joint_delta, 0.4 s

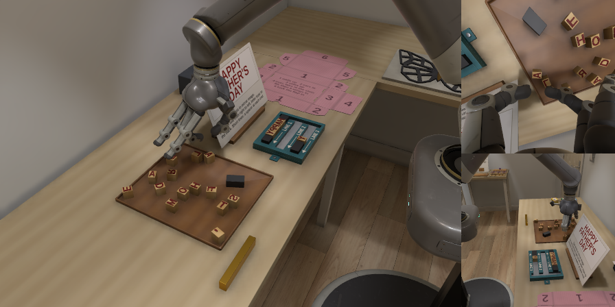R joints 1 36 -5 94 -9 57 -78, 649 -39 85, 2 3 -100, 59 81 3, 23, tips 0 -25 158, 30 123 159, 0 22 160, -30 122 159. Torso joints 693. Camera 294 713 697, 28 -73 -63, -93 -36 0

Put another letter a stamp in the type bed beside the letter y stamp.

R506507507508512482499500t500500500i500502498m500500500r500502498
